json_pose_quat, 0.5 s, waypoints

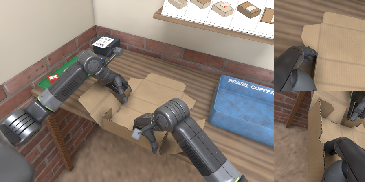R 501 -78 25, -7 -12 -99, 55 82 -14, 96, tips 16 -8 123, 21 106 124, 4 107 125, -13 107 121, -28 104 102. L 656 58 57, -14 -69 -71, -86 -27 43, 96, tips 15 19 119, 22 -113 120, 4 -112 122, -12 -113 118, -28 -108 100. Base. Camera 124 -168 614, 69 24 -68, 37 -93 4
{"right": {"position": [0.501, -0.078, 0.025], "rotation": [0.015, -0.292, -0.954, 0.070], "gripper": 0.096, "thumb": [0.016, -0.008, 0.123], "index": [0.021, 0.106, 0.124], "middle": [0.004, 0.107, 0.125], "ring": [-0.013, 0.107, 0.121], "little": [-0.028, 0.104, 0.102]}, "left": {"position": [0.656, 0.058, 0.057], "rotation": [0.357, 0.786, -0.488, 0.130], "gripper": 0.096, "thumb": [0.015, 0.019, 0.119], "index": [0.022, -0.113, 0.120], "middle": [0.004, -0.112, 0.122], "ring": [-0.012, -0.113, 0.118], "little": [-0.028, -0.108, 0.100]}, "base": [0.000, 0.000, 0.000]}

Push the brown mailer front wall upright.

{"right": {"position": [0.499, -0.081, 0.015], "rotation": [0.027, -0.292, -0.952, 0.093], "thumb": [0.015, -0.008, 0.123], "middle": [0.003, 0.107, 0.127], "ring": [-0.013, 0.107, 0.122], "little": [-0.028, 0.103, 0.103]}, "left": {"position": [0.638, 0.058, 0.066], "rotation": [0.349, 0.769, -0.519, 0.131], "thumb": [0.015, 0.018, 0.120], "index": [0.020, -0.110, 0.121], "ring": [-0.013, -0.114, 0.118], "little": [-0.028, -0.110, 0.098]}, "base": [0.000, 0.000, -0.001]}
